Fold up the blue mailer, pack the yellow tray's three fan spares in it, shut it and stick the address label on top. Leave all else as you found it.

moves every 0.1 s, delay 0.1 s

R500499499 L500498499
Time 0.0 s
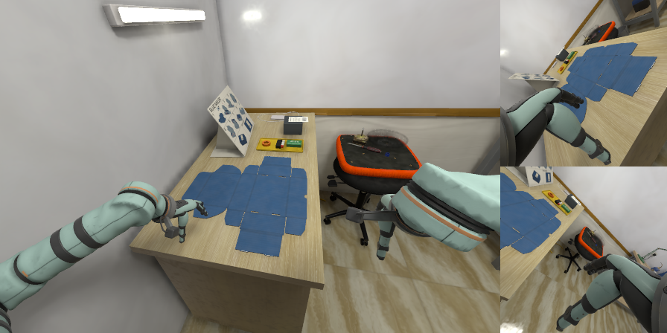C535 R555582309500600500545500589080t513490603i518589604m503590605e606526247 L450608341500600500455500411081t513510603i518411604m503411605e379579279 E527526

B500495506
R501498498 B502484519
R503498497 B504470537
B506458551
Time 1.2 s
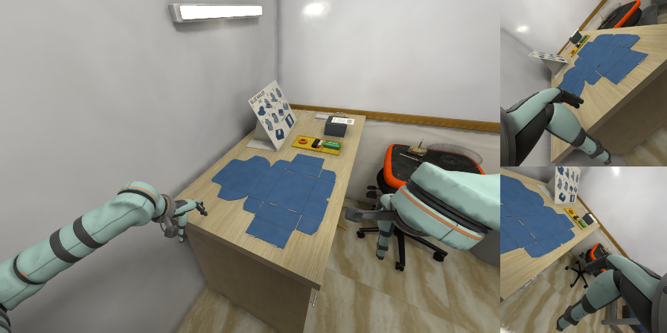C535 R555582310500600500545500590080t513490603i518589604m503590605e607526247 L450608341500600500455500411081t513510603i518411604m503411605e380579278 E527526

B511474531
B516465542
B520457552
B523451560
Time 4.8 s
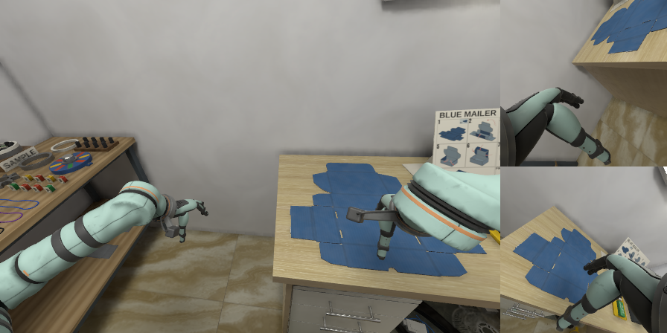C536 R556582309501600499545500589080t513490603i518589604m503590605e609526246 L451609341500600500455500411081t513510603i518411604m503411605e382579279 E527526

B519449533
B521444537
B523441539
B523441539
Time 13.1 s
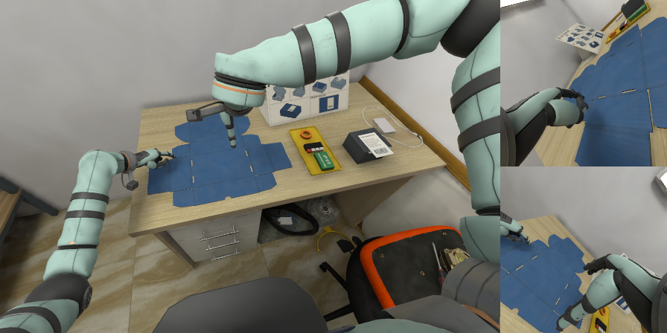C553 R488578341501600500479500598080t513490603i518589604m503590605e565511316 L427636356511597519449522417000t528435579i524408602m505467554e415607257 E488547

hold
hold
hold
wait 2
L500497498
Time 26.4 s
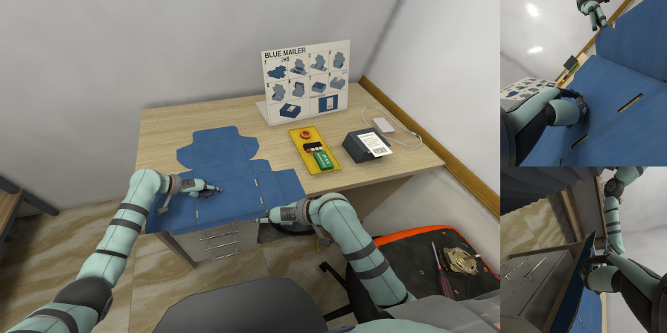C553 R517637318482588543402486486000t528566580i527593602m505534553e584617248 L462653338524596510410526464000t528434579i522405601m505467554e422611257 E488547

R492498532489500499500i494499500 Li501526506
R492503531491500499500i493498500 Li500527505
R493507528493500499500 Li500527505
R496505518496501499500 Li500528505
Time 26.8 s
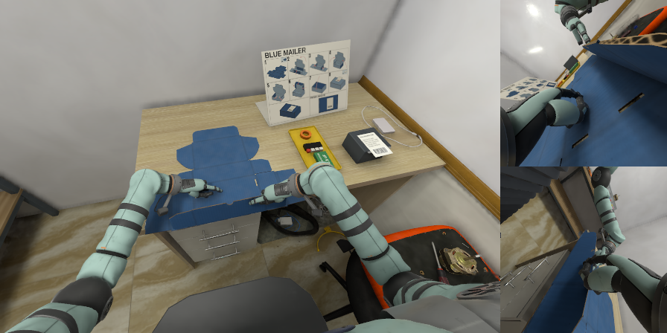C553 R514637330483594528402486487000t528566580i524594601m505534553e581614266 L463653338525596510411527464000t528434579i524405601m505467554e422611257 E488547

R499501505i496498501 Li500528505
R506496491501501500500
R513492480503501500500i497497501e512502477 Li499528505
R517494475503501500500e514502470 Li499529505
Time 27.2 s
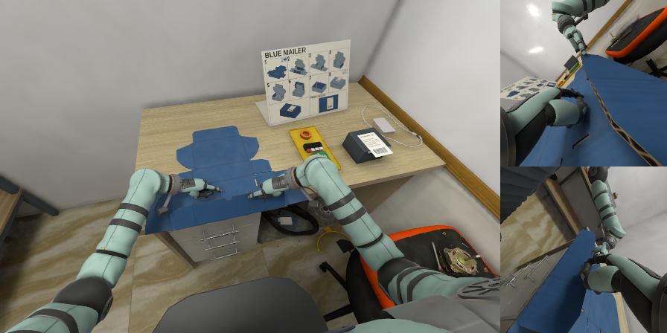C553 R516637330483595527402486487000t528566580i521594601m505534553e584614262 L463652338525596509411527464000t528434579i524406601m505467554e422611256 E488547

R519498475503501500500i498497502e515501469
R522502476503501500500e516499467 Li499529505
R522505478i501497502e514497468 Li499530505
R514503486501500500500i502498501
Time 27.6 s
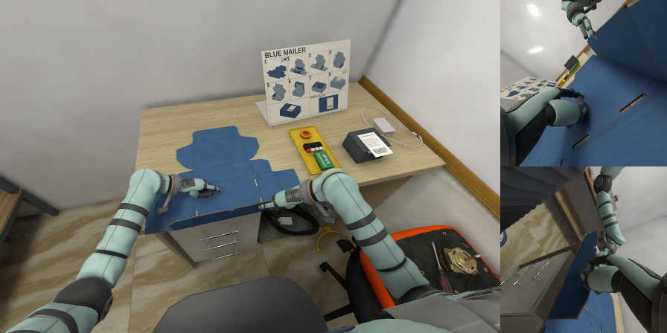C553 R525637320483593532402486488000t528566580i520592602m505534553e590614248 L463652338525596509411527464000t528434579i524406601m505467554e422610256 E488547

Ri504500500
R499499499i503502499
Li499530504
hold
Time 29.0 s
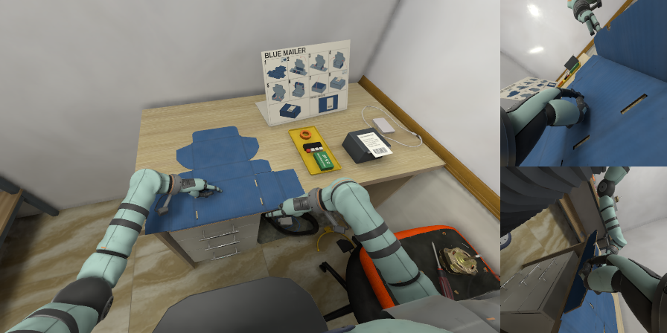C553 R529639318483593533402486488000t528566580i524592602m505534553e592613247 L463652338525596510411527464000t528434579i524407602m505467554e422611257 E488547

R527508516503499500500e507496503
R521506519e503498508
R507502523e498500519 Li498531504
R493498525
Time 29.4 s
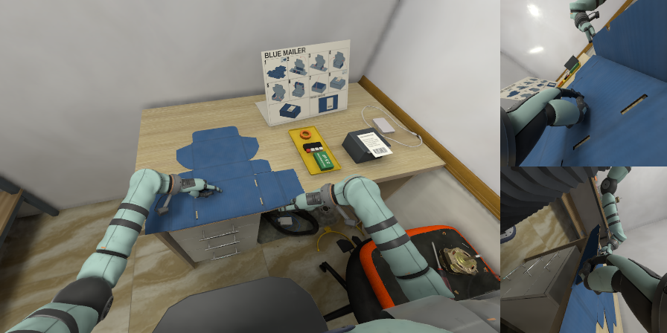C553 R539642327482592535402486486000t528566580i524592602m505534553e593612252 L463652338525596510411527464000t528434579i524407602m505467554e422611257 E488547

R485495523
R480493519
R475493513501500500500
R473493506
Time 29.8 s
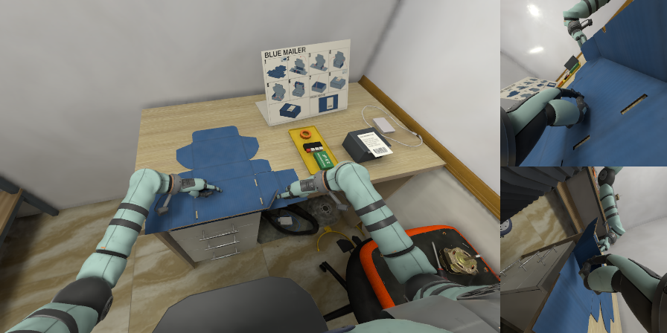C553 R532641336482592535402486486000t528566580i525591602m505534553e589612261 L463652338525596510411527464000t528434579i524407602m505467554e422611256 E488547

R472495499e484505506
R472497492e484507499
R474499486i499502499e486507494 Li498531505
R478502482
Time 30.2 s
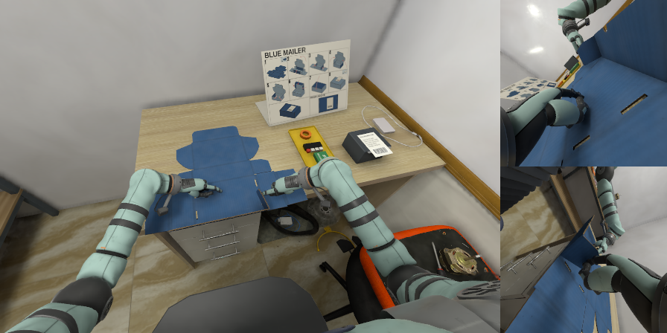C553 R520639335482592535402486486000t528566580i524591602m505534553e583615262 L463652338525596510411527464000t528434579i524407602m505467554e422611256 E488547

R482505479
R487507477
R492508478i501502499
R495507483 Li498531504
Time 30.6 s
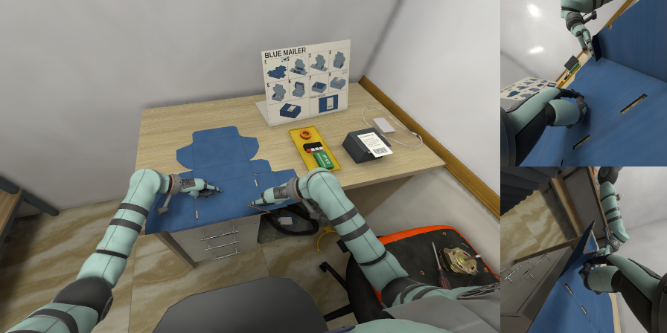C553 R514642326482592536402486486000t528566580i523592602m505534553e580617254 L463652338525596510411527464000t528434579i524407602m505467554e422611256 E488547

R498503491
R502491503i501500500
R507472516e507494523
R513458522e514489531
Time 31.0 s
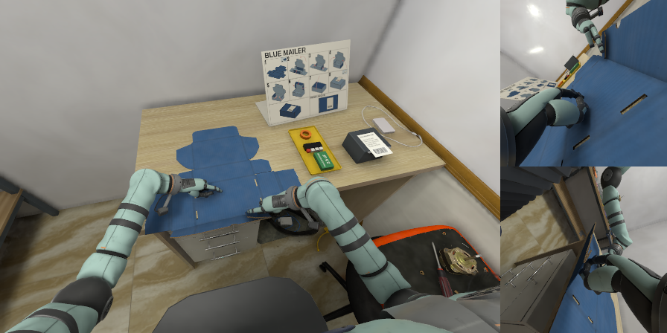C553 R514641324482592536402486486000t528566580i524593601m505534553e582616256 L463652338525596510411527464000t528434579i524407602m505467554e422611257 E488547

R520455519i501499501e521484530
R524463519497502500500i500499501e521483526
R524478526493505501500
R523494536489508502500
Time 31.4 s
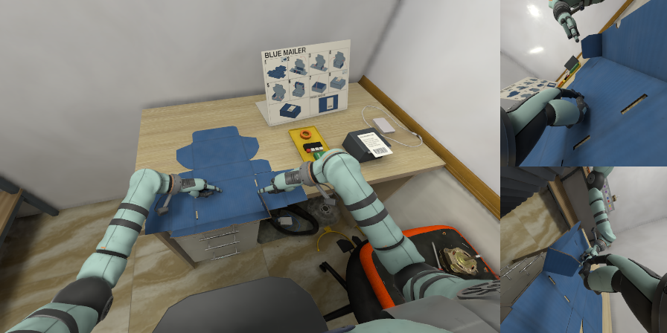C553 R524624334482593533402485489000t528566580i524593602m505534553e590609269 L463652338525596510411527464000t528434579i524408602m505467554e422611256 E488547

R523507544487511502500 Li498530503
R521517548486512503500
R518525547488512504500e483494528
R514530544489511504500e477496526
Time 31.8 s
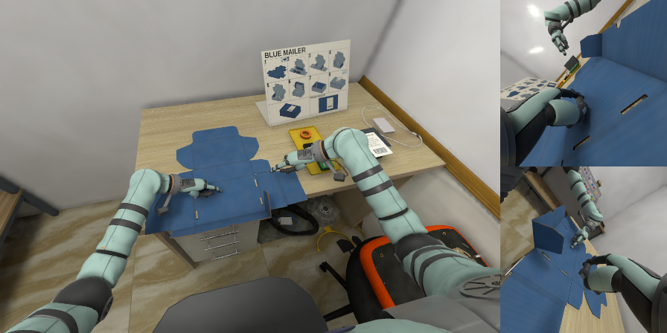C553 R534629353482597516402480507000t528566580i524592602m505534553e587604281 L463652338525596510411527464000t528434579i524408602m505467554e422611256 E488547

R510534540490511504500
R505536532493510503500
R499534521497505501500
R496526511500502500500
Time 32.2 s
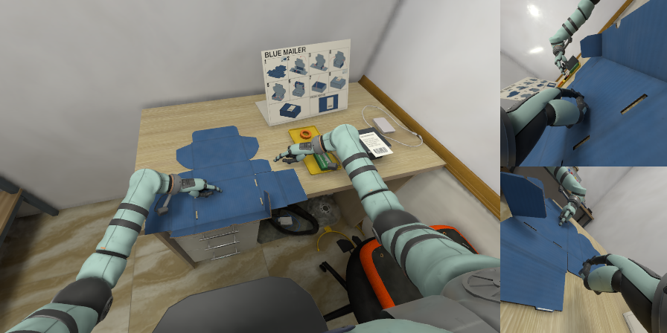C553 R538644368476597506406476524000t528566580i524592602m505534553e577601292 L463652338525596510411527464000t528434579i524408602m505467554e422611256 E488547

R497512504
hold
Li498531504
R498500499
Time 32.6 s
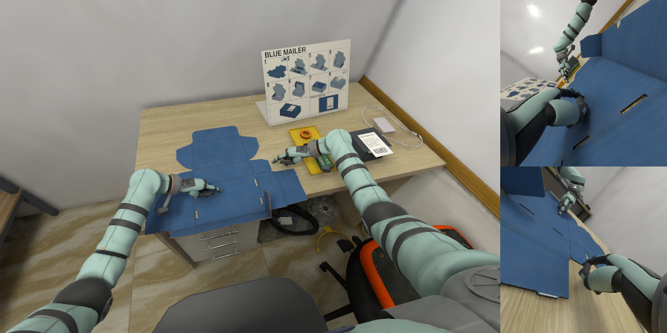C553 R537649370476597506406476525000t528566580i524592602m505534553e575601293 L463652338525596510411527464000t528434579i524408602m505467554e422611256 E488547

R497503499
R497509498500500499500
R495511498
R493506498
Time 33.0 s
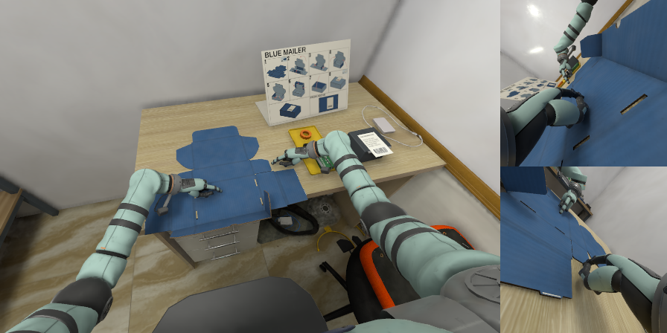C553 R536652370477597506406476525000t528566580i524593602m505534553e574601293 L463652338525596510411527464000t528434579i524408602m505467554e422611256 E488547

R492502497i500499500
R491502498
R492502498 Li498531504
R494499498500499500500i503502499 Li498530504
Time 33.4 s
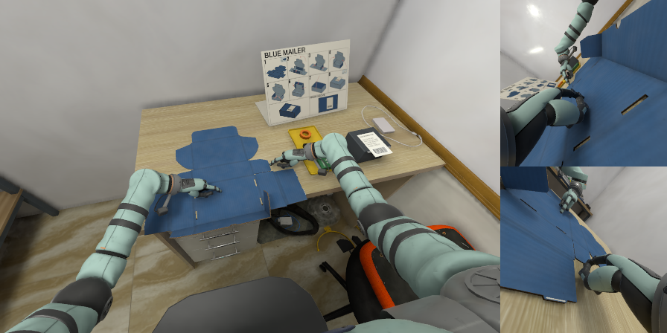C553 R534652370476597507407475525000t528566580i522590603m505534553e573602293 L462652338525596510411527464000t528434579i524409602m505467554e422611257 E488547

R495497498501499502500i503502499
R495495499502499506500i504505499 Li498529504
R495493498502499509500i505506498
R493491497503500510500
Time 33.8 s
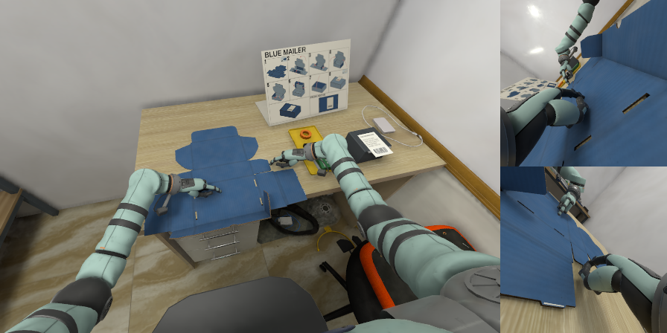C553 R533650369469595508408468524000t528566580i521586604m505534553e573603292 L462652337526596509411527464000t528434579i525409602m505467554e422611256 E488547

R491488497503500509500i505507498 Li497528504
R488485497502499506500i506507498
R490487497i506508497 Li496527504
R500494499499499498500i504507497 Li496526504
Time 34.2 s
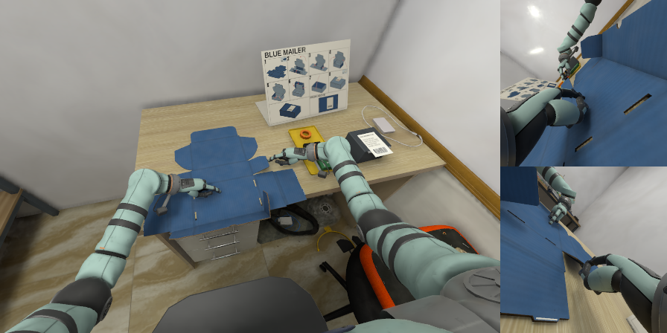C553 R529645369459590512413457523000t528566580i525590603m505534553e573604290 L462652338526596510411527464000t528434579i525410603m505467554e422611256 E488547

R509501502499500496500i502507497
R513508503499500496500i502506497
R513514504499500496500i501503498
R508519504i500502499 Li497526504
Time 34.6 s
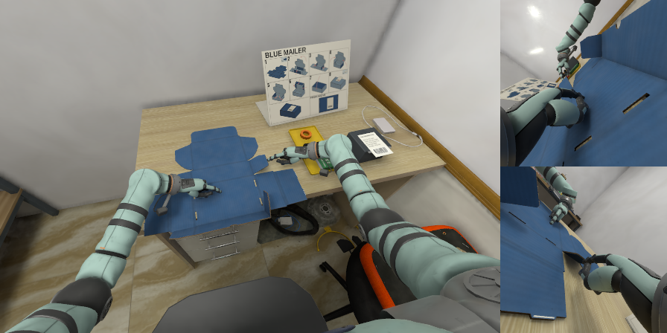C553 R534647370463592510411462524000t528566580i528597600m505534553e574602292 L463652338526596510411527465000t528434579i524409603m505467554e422611256 E488547

R503517503i497497502
Ri496495503 Li497525504
R500501501
R500500500
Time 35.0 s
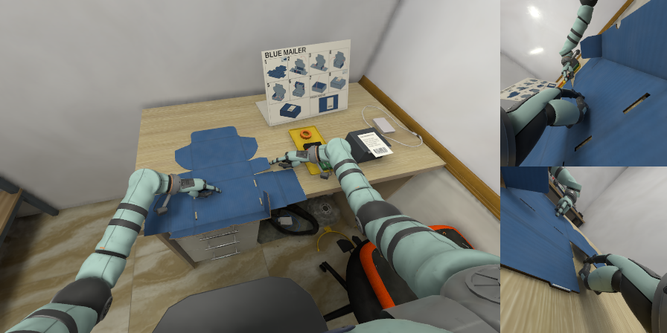C553 R535653371464593510410463524000t528566580i525594601m505534553e573601295 L463652338526596510411528465000t528434579i525409603m505467554e422611256 E488547

Li497524504
hold
hold
Li497523504
R500500500
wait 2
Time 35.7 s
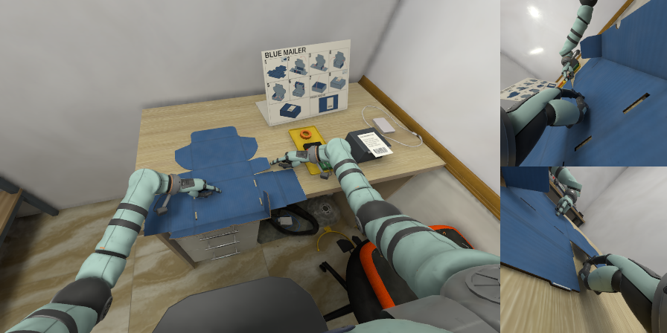C553 R536653371464593510410463524000t528566580i525593602m505534553e573601295 L463652338526596510411527465000t528434579i524409603m505467554e422611256 E488547

R493502496501507504500 Li497522504
R488505492503513509500
R489504493503509508500
R491502496502503505500t500499501
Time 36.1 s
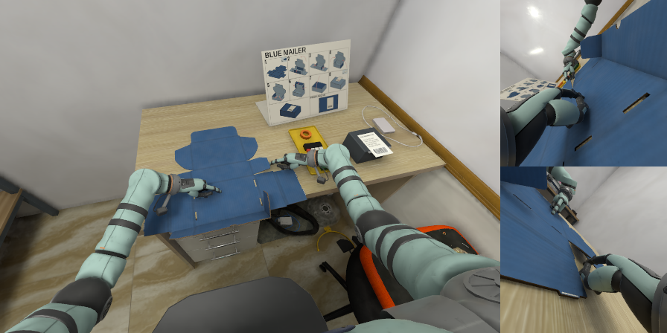C553 R533654369459590516417455533000t527567578i524593602m505534553e572607287 L462652338526596510411527465000t528434579i524409602m505467554e422611256 E488547

R491496498501501502500t500498502 Li497522504
R492488498500500499500t500497502 Li497521504
R491478497499500496500
R488473496497500493500t500499500i500501499
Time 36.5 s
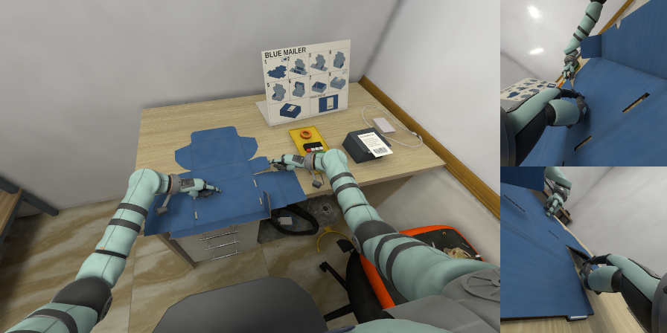C553 R529651368458589517417455533000t527565579i524592602m505534553e573609284 L463652338526596509411528465000t528434579i524408602m505467554e422611256 E488547

R481474495496500490500 Li497521504
R475478494495500488500t500501500i500501499
R471483494495500488500
R468488493495500488500
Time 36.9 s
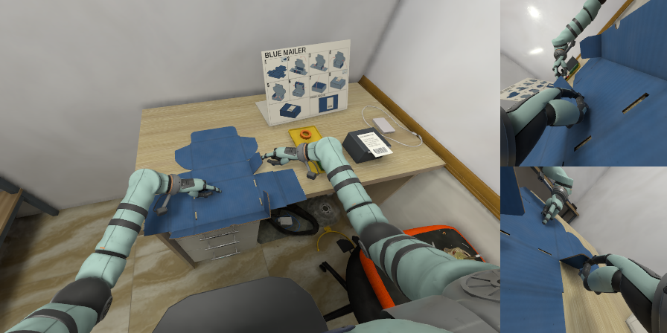C553 R521641366473596512411471536000t527565579i524592602m505534553e574607286 L462652338526596510410527465000t528434579i524408602m505467554e422611257 E488547

R467495492495500488500
R469502493495500488500e480496511
R473509494495500490500 Li497521504
R478515495497500493500
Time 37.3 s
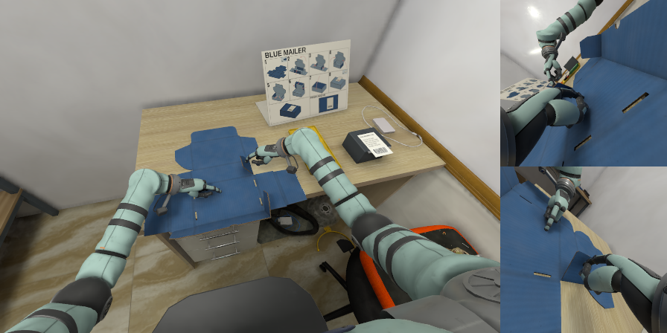C553 R508641362491599505408490538000t527566579i524592602m505534553e567606291 L462652338526596509410527465000t528434579i524408602m505467554e422610256 E488547

R486517497498500496500
R492515498 Li498521504
R496509499i501500500
R500502499
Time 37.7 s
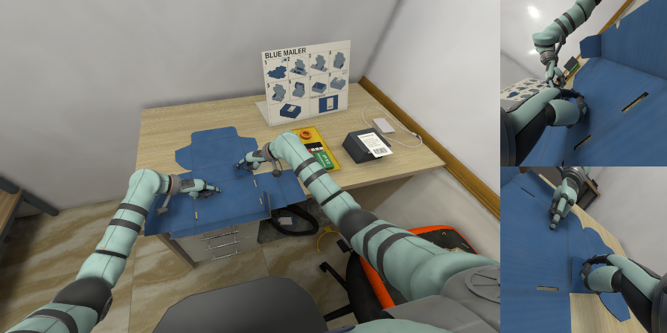C553 R503647361496600502408495538000t527566579i524592602m505534553e563606291 L462652338525596510410527465000t528434579i524408602m505467554e422611257 E488547

R502491500500500500500i501499501
R505476502501500501500i501499501
R515467504502500503500
R526466503503499504500 Li497521504
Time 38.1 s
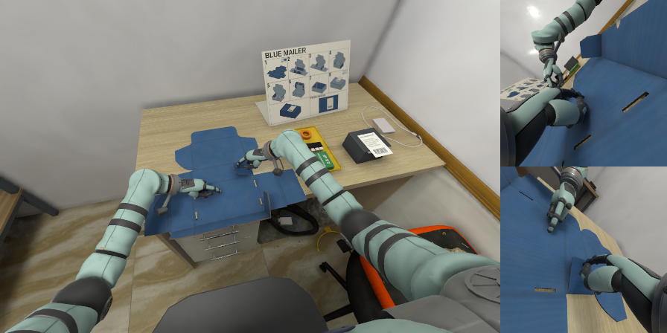C553 R505640361494600503408493538000t527566579i524592602m505534553e567605291 L463652338526596509411527465000t528434579i525407602m505467554e423611256 E488547

R536477493509496501500
R544490481515494496500e536511469
R547495475517493494500e537512460
R547497474518493493500 Li497522504
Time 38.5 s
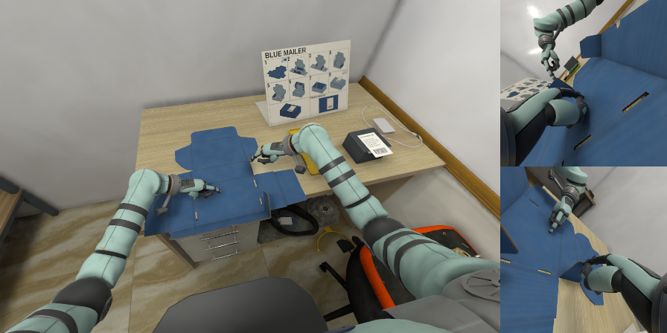C553 R521632357494598520406488531000t527566579i524592602m505534553e582608280 L462652337526596509411527465000t528434579i524408601m505467554e422611256 E488547

R542502470519495493500
R535507465521496492500
R526512458523497491500e511512426
R519516454525499491500e499510416 Li497522505
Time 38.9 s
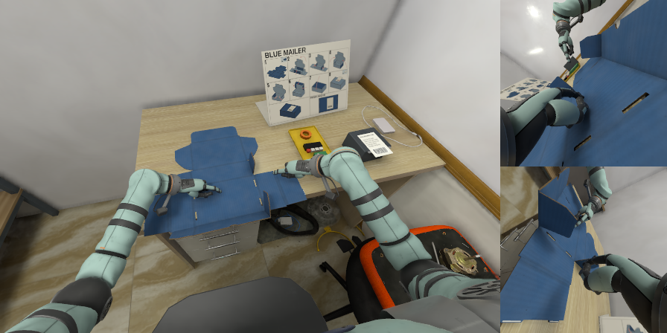C553 R538633344502587548402491520000t527566579i524592602m505534553e592612253 L462652338526596509410527465000t528434579i524408602m505467554e422611257 E488547

R515519454525500491500e493502414
R512522459525500490500e492494423
R506524470524500491500e492491442 Li498522505
R501524480521500492500
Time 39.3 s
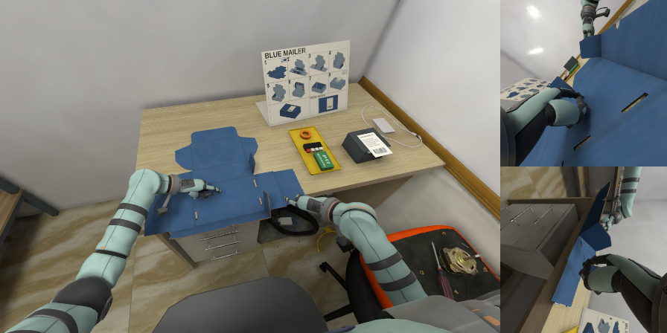C552 R545641326512562577402497518000t527566579i524592602m505534553e589611221 L462652338525596510410527465000t528434579i523408602m505467554e422611257 E488547

R500517490514500495500
R500507496506500498500
R499501500502500499500
R499500501
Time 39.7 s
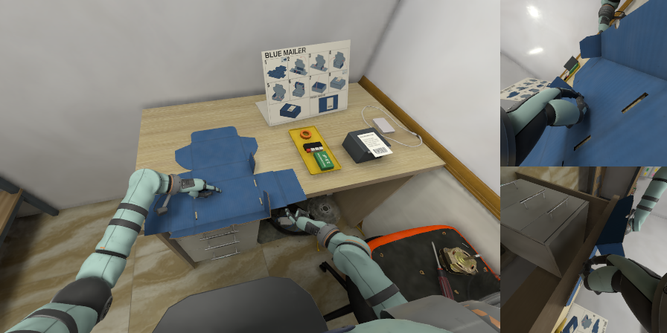C553 R545647322516547587402501518000t527566579i524592602m505534553e589609216 L462652338525596510410527465000t528434579i524408602m505467554e422611257 E488547

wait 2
Li499522504
hold
R500499502
hold
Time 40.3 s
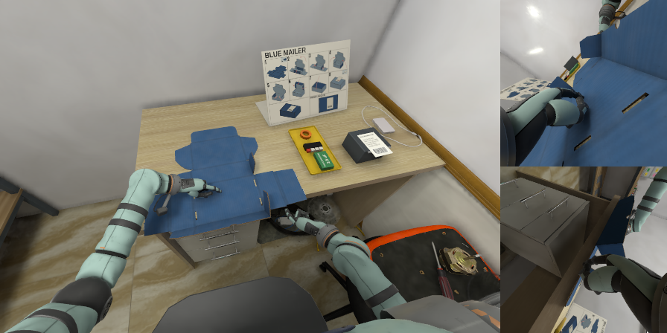C553 R545647322516546587402501518000t527566579i524592602m505534553e589609216 L462652338525596510411527465000t528434579i524408602m505467554e422611257 E488547

hold
hold
R498507508501500500500
R496513515503500499500
R495511516
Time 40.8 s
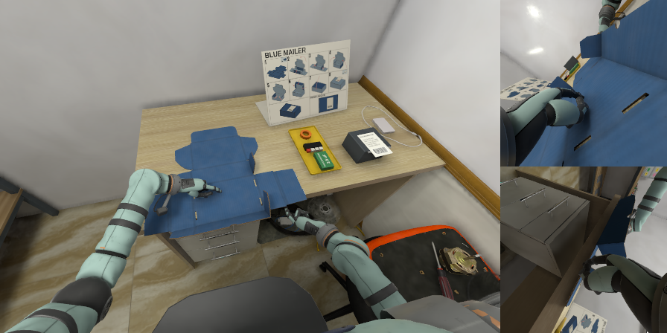C553 R545649325516545588402501518000t527566579i524592602m505534553e589611220 L462652338525596510411527464000t528434579i524408602m505467554e422611257 E488547

R496505514501500500500
R497497510 Li498521504
R498490506
R497482503498499505500
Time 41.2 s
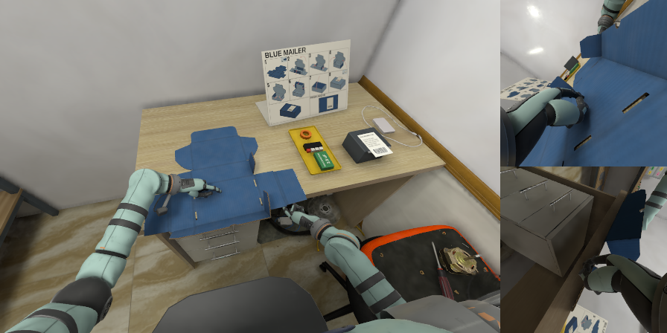C553 R543650330516543589402501518000t527566579i525592602m505534553e588612223 L462652338525596510411527464000t528434579i524408602m505467554e422611257 E488547

R494477503495499511500
R489476505489498519500i498501499e511497513
R484476507482496526500
R478479509477494525500
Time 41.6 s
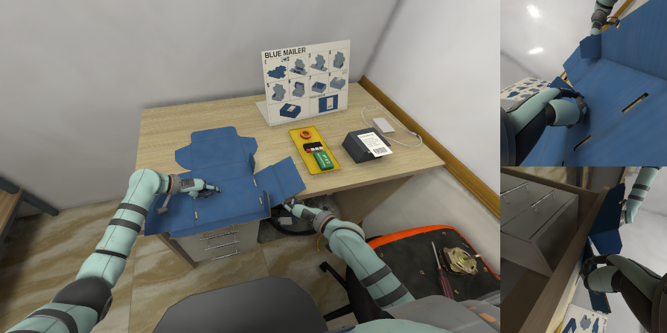C553 R540642331503556583403482516000t527566579i525591602m505534553e594611230 L462652338525596510411527464000t528434579i524408602m505467554e422611257 E488547

R473483511475493521500i498502499
R470488511476492516500
R468492509477492511500i499501500
R467497506478494509500i500501500
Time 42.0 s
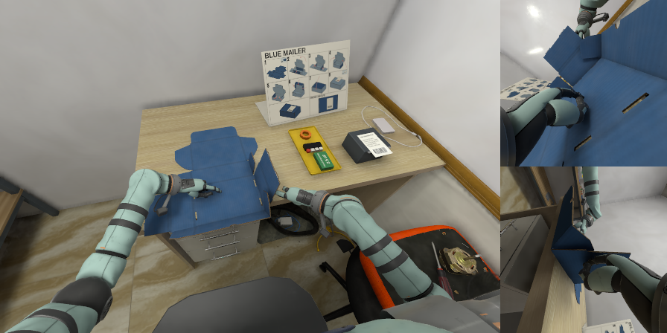C553 R527636334476579557410461517000t527566579i523591602m505534553e597610249 L462652338525596510411527464000t528434579i524408602m505467554e422611257 E488547

R469500503481497508500
R480500501489499504500i501504499 Li498521505
R492496501495500500500i502505498
R499476503490502494500i502506498e503494520
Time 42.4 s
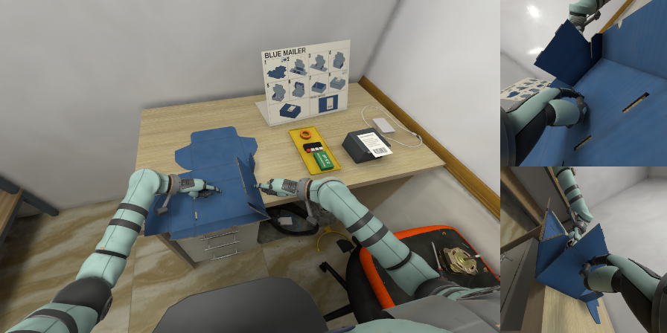C553 R516637335467587537412457522000t527566579i522588603m505534553e594611257 L462652338526596510411527465000t528434579i524408602m505467554e422611257 E488547

R502456507483506488500i503507498e507484542
R503450509480512486500e505477552
R499453509482518488500e499476551
R488466506487524493500i501503499e486488539
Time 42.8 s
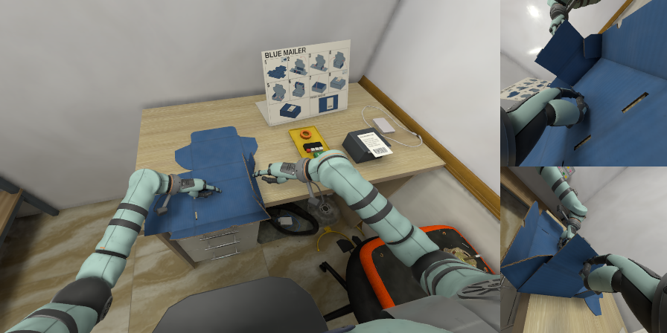C553 R518619337485597517411479541000t527566579i525595601m505534553e596602277 L462652338525596510411527465000t528434579i524407602m505467554e422610257 E488547

R476483503491527498500e472503525 Li498521504
R466503500496526501500i500501499
R462520499499524503500i499498500
R465533499502521503500
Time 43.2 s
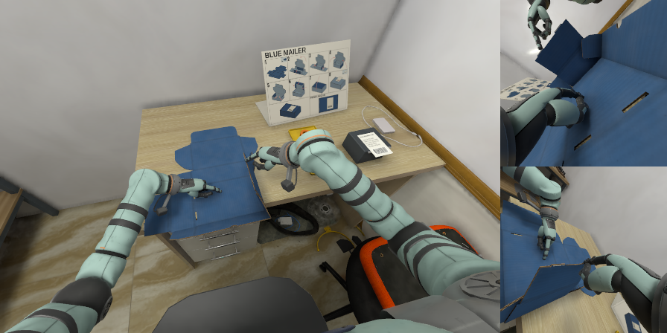C553 R507616338493599510433488573000t527566579i525597601m505534553e580608282 L462652338526596510411527465000t528434579i524407602m505467554e422611257 E488547

R471541499503517502500i499498500
R476546498503514502500i500497500
R480549498503513502500
R486547497502510501500i500498500
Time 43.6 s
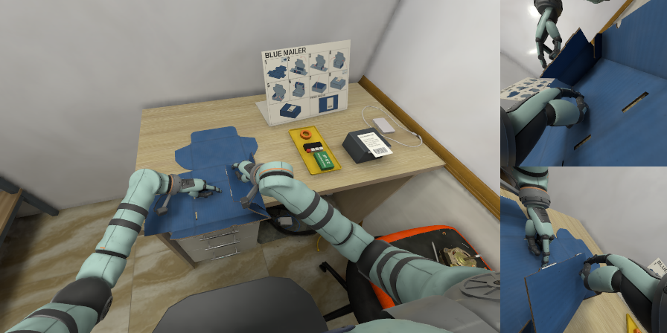C553 R495633338492598516454482587000t527566579i525595600m505534553e568616272 L462652338525596510411527464000t528434579i524407602m505467554e422611257 E488547

R491543496501507500500e491506486 Li498522505
R496534496500504500500i500500501e496503492
R500526497i500498502e500502495
R503523497m500500501e502501496
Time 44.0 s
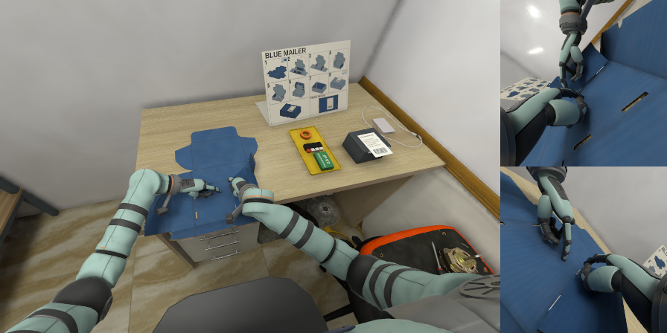C552 R490648337493598519463480591000t527566579i524594600m505534553e565618269 L463652338525596510411527464000t528434579i524407602m505467554e423611257 E488547

R506525498e504501497 Li498523505
R509522500 Li499524505
hold
R511519503 Li499525505
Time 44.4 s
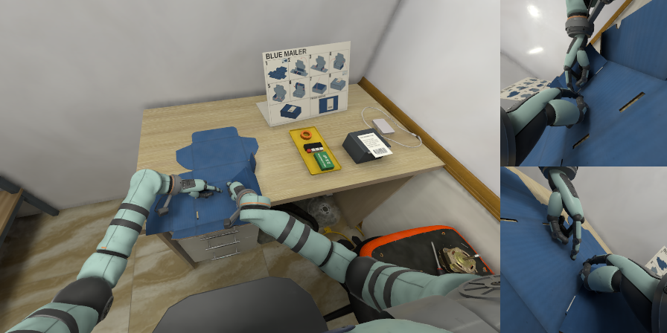C552 R490651336494598521462479590000t527566579i524593602m504535553e566618269 L463653338525596510411527464000t528434579i523406601m505467554e424611258 E488547

Li499525505
L499506500
Ri500498501m500498501 L499493500i499526505
L497479498
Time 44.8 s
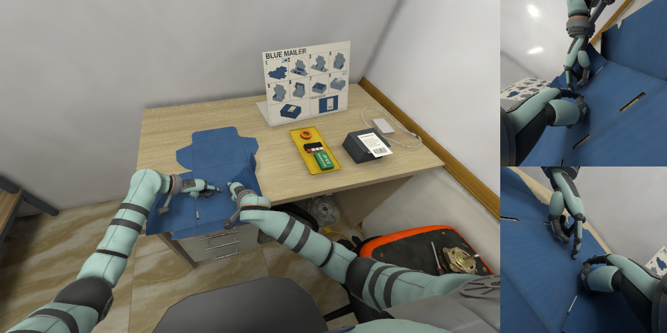C552 R490651336494598521462478590000t527566579i524594601m504535552e566618269 L463652338524597509410526464000t528434579i523409603m505467554e423611258 E488547

R510517503 L490470485502500506500
Ri501496502m501498502 L484465469506499507500i501494499
R506514501496501500500m501497502 L481465461508499507500i501483497
Ri502494503m501497503 L480466460509499506500i501482496e476504458
